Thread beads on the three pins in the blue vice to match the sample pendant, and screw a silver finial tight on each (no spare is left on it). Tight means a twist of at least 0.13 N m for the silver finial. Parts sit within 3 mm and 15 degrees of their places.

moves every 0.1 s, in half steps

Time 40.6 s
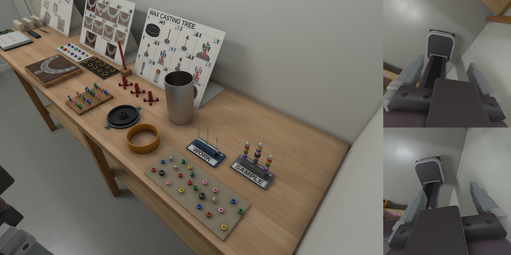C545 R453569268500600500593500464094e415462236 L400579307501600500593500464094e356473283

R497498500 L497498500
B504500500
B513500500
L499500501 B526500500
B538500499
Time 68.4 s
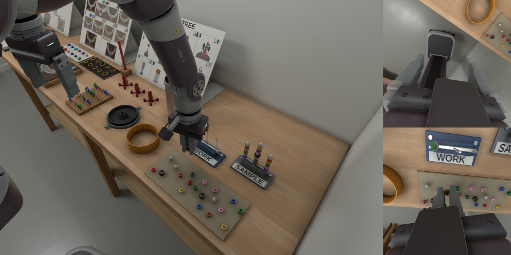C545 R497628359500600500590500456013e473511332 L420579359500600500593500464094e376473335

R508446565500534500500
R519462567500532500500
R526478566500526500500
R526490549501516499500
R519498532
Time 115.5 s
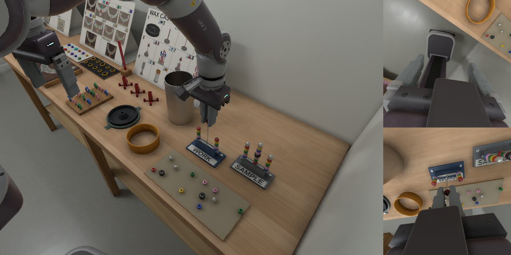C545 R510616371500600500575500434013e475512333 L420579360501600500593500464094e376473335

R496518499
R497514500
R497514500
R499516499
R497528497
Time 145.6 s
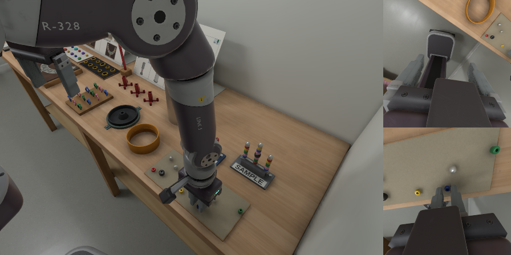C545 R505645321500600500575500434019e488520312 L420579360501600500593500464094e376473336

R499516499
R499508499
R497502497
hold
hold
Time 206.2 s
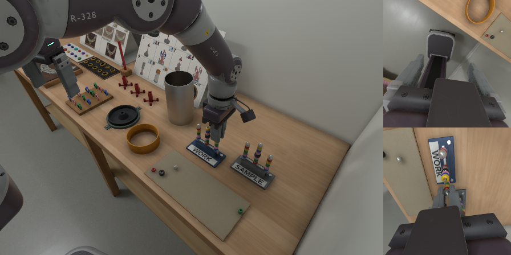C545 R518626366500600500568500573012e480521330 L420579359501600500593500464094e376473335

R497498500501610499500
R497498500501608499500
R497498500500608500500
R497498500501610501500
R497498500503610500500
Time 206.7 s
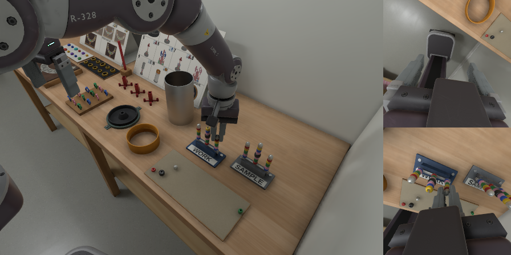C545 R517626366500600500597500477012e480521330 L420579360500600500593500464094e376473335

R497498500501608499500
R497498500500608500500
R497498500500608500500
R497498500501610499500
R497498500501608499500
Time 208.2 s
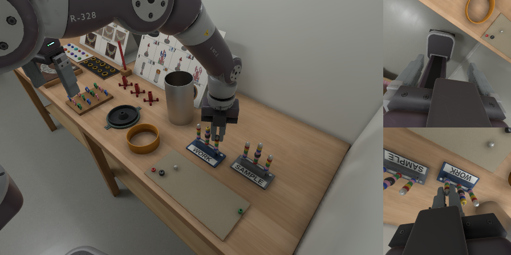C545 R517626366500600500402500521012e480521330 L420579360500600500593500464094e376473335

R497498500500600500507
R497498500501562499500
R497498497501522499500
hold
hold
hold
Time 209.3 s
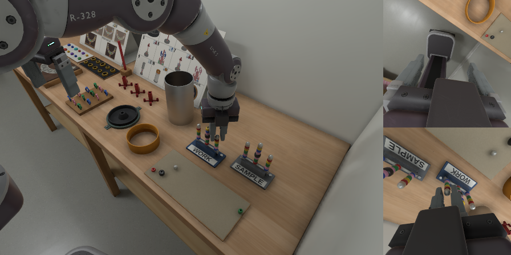C545 R517626366500600500400500494019e480521330 L420579360501600500593500464094e376473335

R499496499500390500500
R499496499500392500500
R497498500500392500500
R497498500500392500500
R497498497499392501500
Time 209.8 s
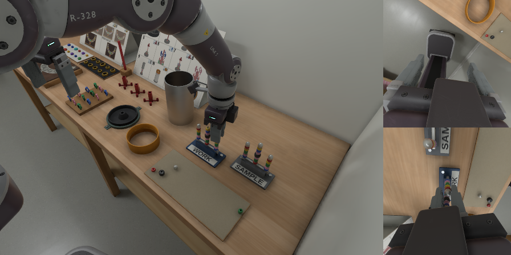C545 R517626366500600500464500407019e480521330 L420579360500600500593500464094e376473335

R497498497499390501500
R499496499500392500500
R497496500500392500500
R496498499500392500500
R497498500500392500500
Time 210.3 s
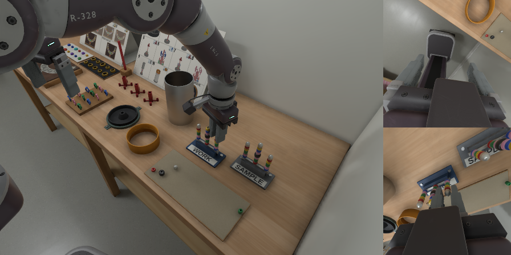C545 R517626366500600500562500422019e480521330 L420579360500600500593500464094e376473335

R499498499500392500500
R497498497500392500500
R497496497499392499500
R499496499499392499500
R497498500500390500500
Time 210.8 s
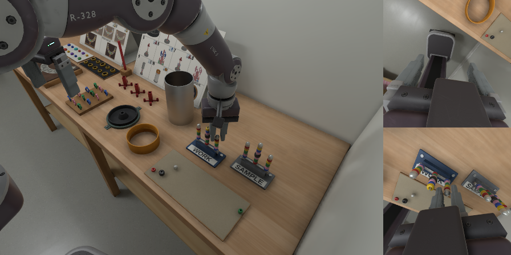C545 R517626366500600500599500514019e480521330 L420579360500600500593500464094e376473335

R497498500500392500500
R499496499500390500500
R497496497500392500500
R497498497500392500500
R497498500499392499500
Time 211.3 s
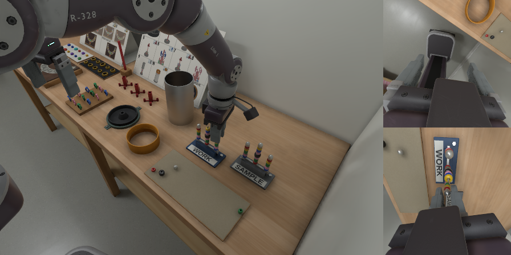C545 R517626366500600500547500588019e480521330 L420579360500600500593500464094e376473335

R497498500499390499500
R499498499500392500500
R499498499500400500500
R499496499500436500500
hold
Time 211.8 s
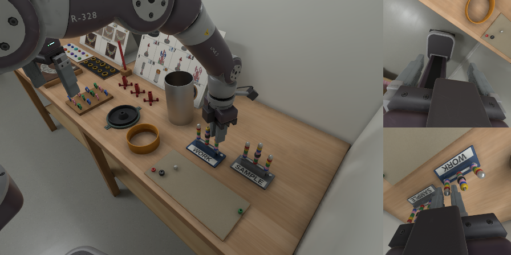C545 R518626366500600500451500587019e480521331 L420579360500600500593500464094e376473335

hold
R496498499500500500481
hold
hold
hold
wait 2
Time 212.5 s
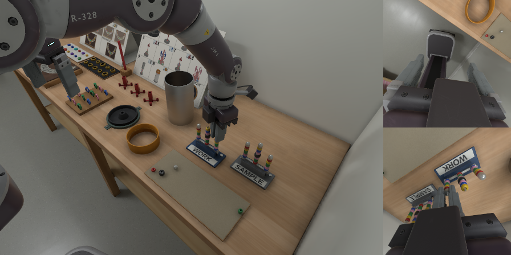C545 R518626366500600500450500587011e480521331 L421579360500600500593500464094e376473335

R496498499501546499500
R496498499501594499500
R496498499500608500500
R496498499501610501500
R497498500501610501500
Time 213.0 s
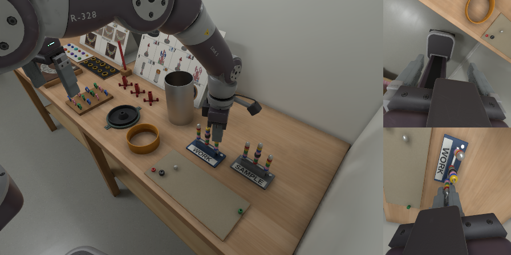C545 R518626366500600500534500594011e480521330 L421579360500600500593500464094e376473335

R497498500500610500500
R497498500500608500500
R497498500501608499500
R497498500501608499500
R497498500500608500500
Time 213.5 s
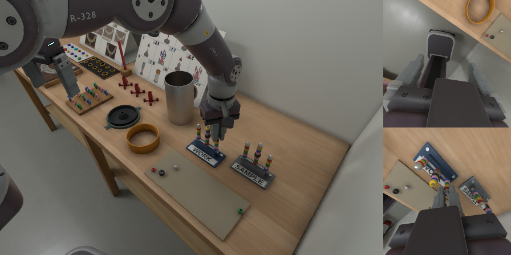C545 R517626366500600500598500518011e480521330 L420579360500600500593500464094e376473335

R497498500500608500500
R497498500501608499500
R497498500501610499500
R497498500501608499500
R497498500501608499500
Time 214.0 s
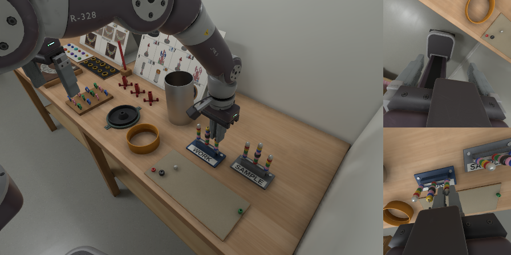C545 R517626366500600500566500425011e480521330 L420579360500600500593500464094e376473335

R497498500501608499500
R497498500501608499500
R497498500501608499500
R497498500501608499500
R499498499501610499500
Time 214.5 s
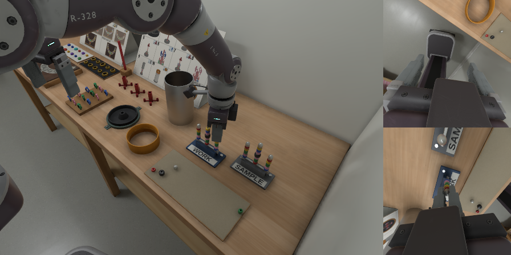C545 R517626366500600500468500405011e480521331 L420579360500600500593500464094e376473335

R499498499501608499500
R499498499501608499500
R499498499501610499500
R499498499501604499500
R499498499501578499500
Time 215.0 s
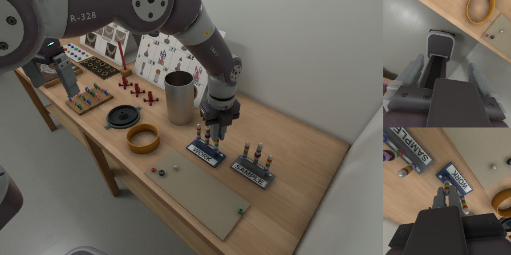C545 R517626366500600500403500474011e480521330 L420579360501600500593500464094e376473335

R499498499500488500500
hold
hold
hold
hold
R497498500500500500510
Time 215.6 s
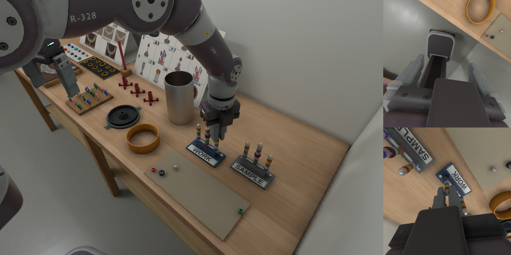C545 R517626366500600500407500463011e480521330 L420579360501600500593500464094e376473335

R497498500500500500507
hold
hold
R497496497500498500500
R497488497500488500500
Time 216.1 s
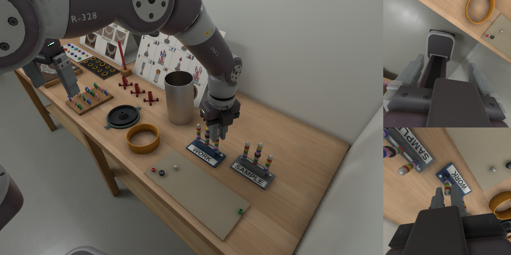C545 R517626366500600500408499461018e480521330 L420579360500600500593500464094e376473335

R497480497501476499500
R490468493500454500500
R478460488500432500500
R458470480500416500500
R441488472499406501500
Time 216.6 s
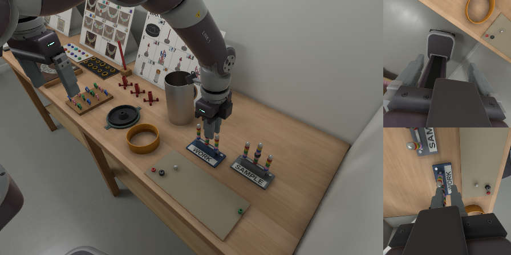C545 R511619362500600500445501416018e477512328 L420579360500600500593500464094e376473335

R433502472499402501500
R433514475499404501500
R436524475499404501500
R437532477500402500500
R443538479500402500500
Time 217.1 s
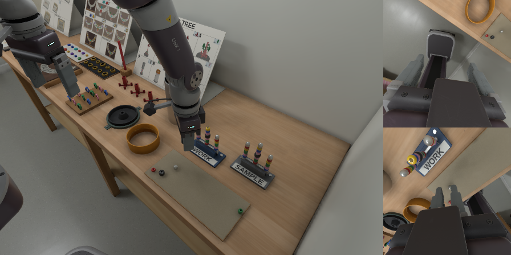C545 R494625356501600500535500406018e471507329 L420579360500600500593500464094e376473335

R448544482499404501500
R459550486499410501500
R468550487500422500500
R480542492500452500500
R489532495500484500500
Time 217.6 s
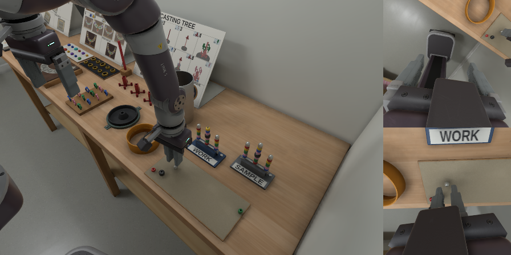C545 R486639353500600499585500447018e469516332 L421579360501600500593500464094e376473335

R494518497
hold
hold
hold
R500510500
R501522501
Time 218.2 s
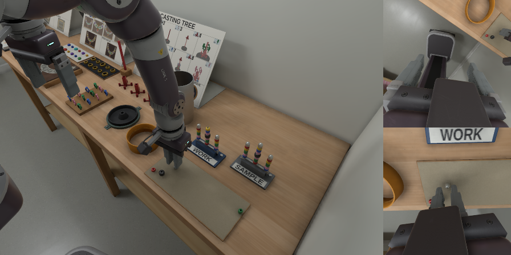C545 R486641353500600500585500447018e470519333 L420579360501600500593500464094e376473335

R501526501
R499524499
R499516499
R497508500
hold
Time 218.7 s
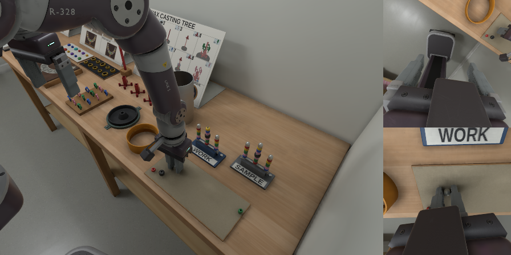C545 R486647353500600500585500447018e471524334 L420579360501600500593500464094e376473335

hold
R499498499500500500491
hold
hold
hold
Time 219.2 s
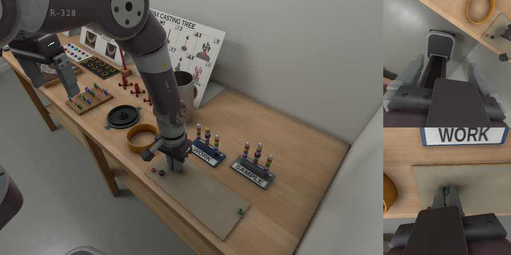C545 R486647353500600500585500447012e471524334 L421579360500600500593500464094e376473335

R497480500
R499460499500498500500
R504436501500486500500
R513418507500472500500
R525410515500466500500
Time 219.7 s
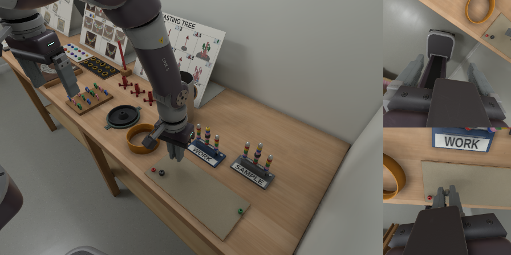C545 R489632354500600500591500459012e469513332 L420579360500600500593500464094e376473335

R537414521500464500500
R552426532499462501500
R561436543497462500500
R567454552499464499500
R564470555500468500500
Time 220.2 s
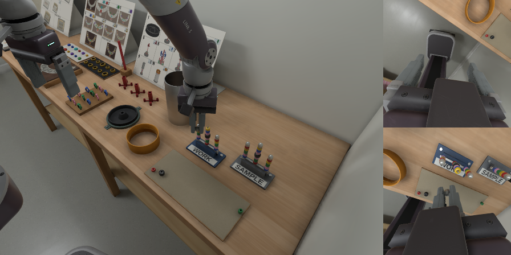C545 R504615366500600500600500493012e472506330 L421579360501600500593500464094e376473335

R547486544500482500500
R529496530
R513498515
hold
hold
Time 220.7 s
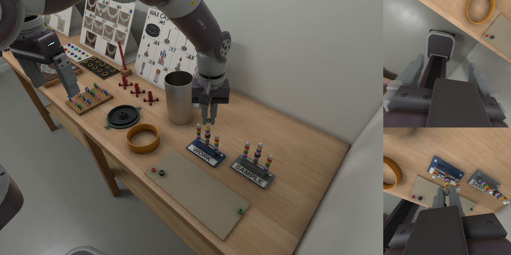C545 R511614372500600500600500498012e475512332 L420579360501600500593500464094e376473335

hold
R497506500
R499516501
R497518500
R499514499
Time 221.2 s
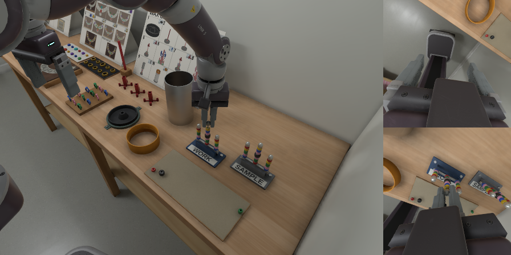C545 R511618372500600500600500498012e475514333 L421579360500600500593500464094e376473335

R497510497
R496508499
R497506500
R499502499501508499500
R497502500501544499500
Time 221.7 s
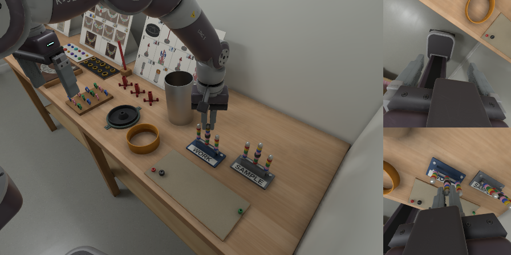C545 R511620372500600500600500491012e475516333 L420579359501600500593500464094e376473335

R497502500500584500500
R497502500500602500500
R497502500500606500500
R497502500501608499500
R497502500501606499500
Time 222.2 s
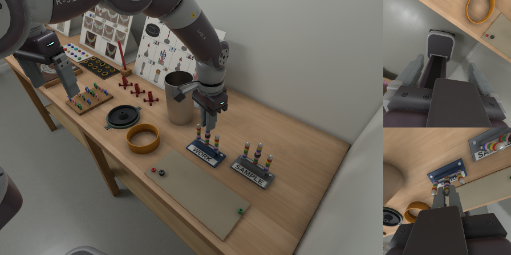C545 R511620372501600500549500413012e475516333 L420579359501600500593500464094e376473335

R497502500501606501500
R496502499501606501500
R497502497501608499500
R497502497501606499500
R496502499500606500500
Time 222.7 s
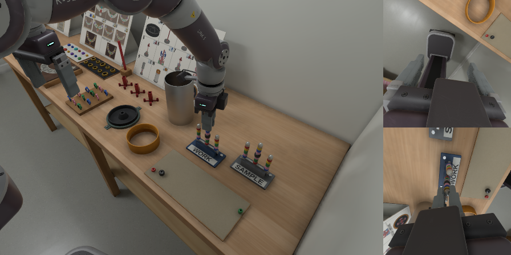C545 R511620371500600500452500412012e475516333 L420579360501600500593500464094e376473335

R496502499500606500500
R497502497501606499500
R499502499501606499500
R499500499500606500500
R499500499500608500500
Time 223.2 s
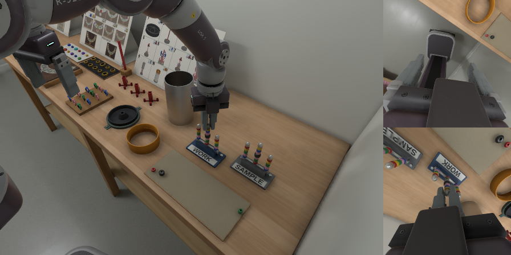C545 R511620371500600500401500484012e475516333 L420579360501600500593500464094e376473335

R499500499501608499500
R499500499501600499500
R499500499501560499500
R499500499500522500500
R499500499500504500500
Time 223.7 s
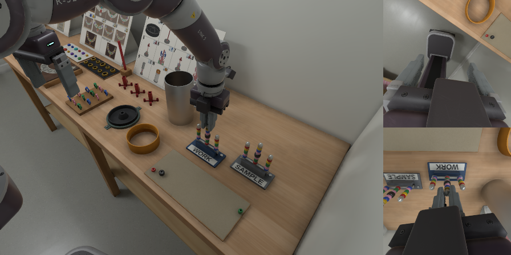C545 R511620371500600500413500550012e476516333 L420579360501600500593500464094e376473335

hold
R499498499
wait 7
R499498499500492500506
R499498499500454500500
R497500500500414500500
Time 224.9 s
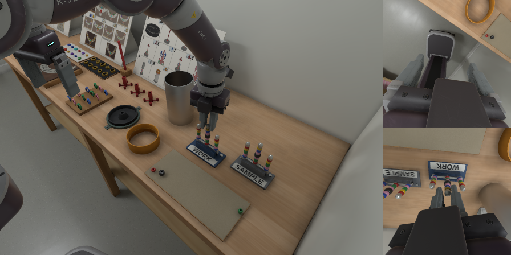C545 R511620371500600500407500536018e476516333 L421579360500600500593500464094e376473335

R496500499500396500500
R496498499500390500500
R496496499500390500500
R497496500500392500500
R499498499500392500500
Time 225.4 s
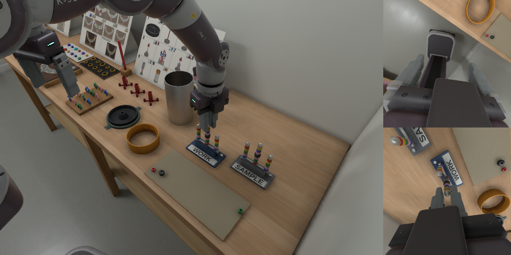C545 R510620372500600500421500439018e475516333 L420579360501600500593500464094e376473335

R499498499500392500500
R497498497500392500500
R496498499500392500500
R497498500500392500500
R499498499499390501500
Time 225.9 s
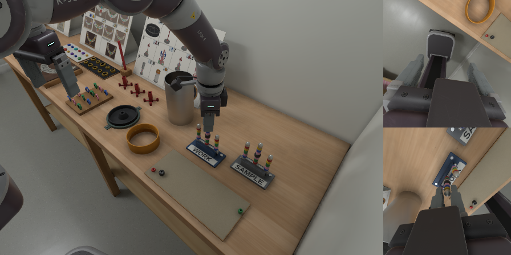C545 R510620372500600500513500401018e475516333 L420579360500600500593500464094e376473335

R499496499499392501500
R499496499500392500500
R497498497500390500500
R496498499500392500500
R496498499500392500500
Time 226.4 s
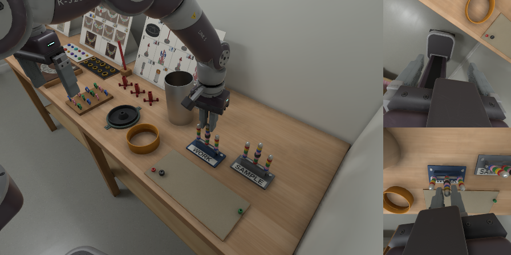C545 R511620372500600500592500461018e476516333 L420579360500600500593500464094e376473335

R499498499500392500500
R499498499500390500500
R497498500500392500500
R496496499500392500500
R497496497500392500500
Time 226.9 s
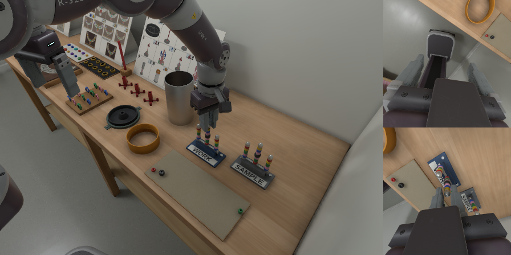C545 R511620372499600500580500560018e476516333 L421579360500600500593500464094e376473335

R497498497500392500500
R499498499500392500500
R497498500501392499500
R497498500501392499500
R497496497500392500500
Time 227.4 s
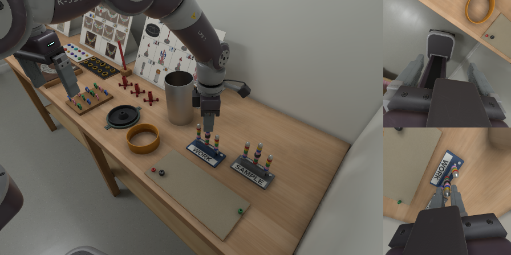C545 R511620372500600500489500599018e475516333 L420579360500600500593500464094e376473335

R499496499500400500500
R499498499500438500500
hold
hold
R496496499500500500491
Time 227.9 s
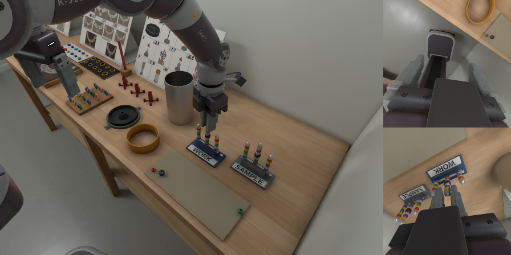C545 R511620372500600500444500583018e476516333 L420579360500600500593500464094e376473335

hold
hold
hold
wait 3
R497498500501546499500
R497498500501592499500
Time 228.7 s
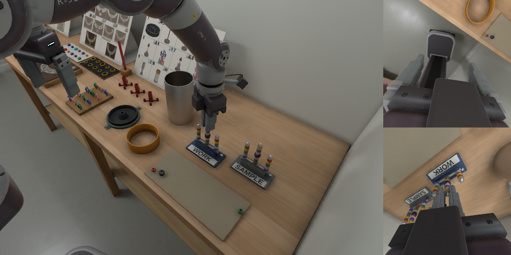C545 R511620372500600500465500594012e475516333 L420579360501600500593500464094e376473335

R497498500500608500500
R497498500500610500500
R497498500500610500500
R497498500500608500500
R497498500500608500500
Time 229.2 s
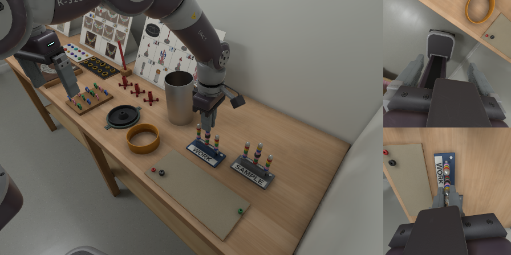C545 R511620372500600500563500577012e476516333 L420579360500600500593500464094e376473335

R497498500501610499500
R497498500501608499500
R497498500500608500500
R497498500500610500500
R497498500500608500500
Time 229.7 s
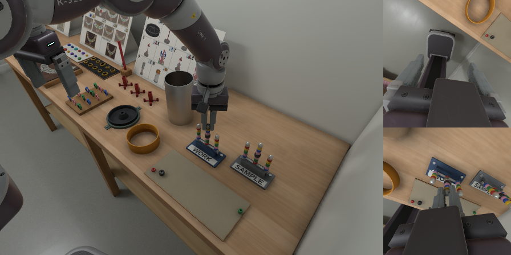C545 R511620371500600500599500484012e475516333 L420579360500600500593500464094e376473335

R497498500501608499500
R497498500501608499500
R497498500500608500500
R497498500500608500500
R497498500501610499500
